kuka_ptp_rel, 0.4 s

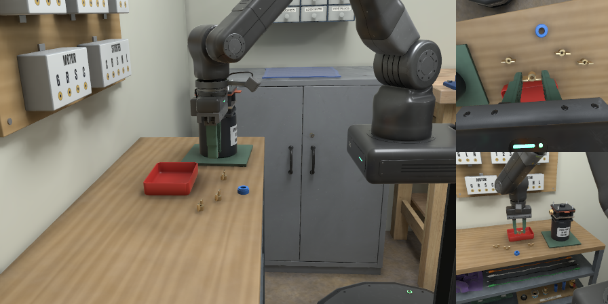R joints -32 44 87 0 50 38, 522 212 88, 0 0 -100, 10 99 0, 31. Torso joints 459. Camera 439 1137 370, 6 -95 -30, -100 -5 -3

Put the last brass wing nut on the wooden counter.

PTP_REL {A1 -0.77, A2 5.97, A3 0.53, A4 0.00, A5 -6.52, A6 0.76}
GRIP(26.2)
